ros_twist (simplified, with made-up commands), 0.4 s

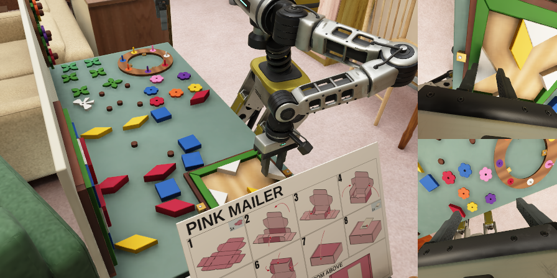R 360 -180 251, 0 0 -100, 0 -100 0, 110. L 172 468 63, 0 0 -100, 98 20 0, 38. Base. Camera 516 1053 731, -20 -73 -65, -96 26 0

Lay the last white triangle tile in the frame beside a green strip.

right_twist: {linear: {x: 0.000, y: 0.000, z: 0.000}, angular: {x: 0.00, y: 0.00, z: 0.00}}
right_gripper: {position: 0.110}
left_twist: {linear: {x: 0.005, y: 0.002, z: -0.023}, angular: {x: 0.00, y: 0.00, z: 0.00}}
left_gripper: {position: 0.028}
cmd_vel: {linear: {x: 0.000, y: 0.000}, angular: {z: 0.000}}
